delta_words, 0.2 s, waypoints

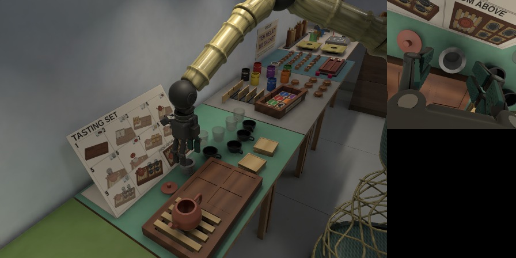R -49 623 778, 0 100 1, 57 0 82, 72. Camera 1460, -2 56 83, 100 4 0

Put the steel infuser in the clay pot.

R down 4 away 1
